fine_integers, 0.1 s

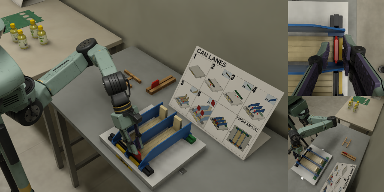R 456 -395 112, -1 -44 -90, -100 0 1, 22. Base. Camera -15 -959 966, 51 57 -64, 75 -66 1
45569,-39512,11217,19675,-19578,4525,2234,0,0,0

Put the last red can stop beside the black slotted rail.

48144,-37520,14517,20911,-18598,4811,3437,-4,1,0
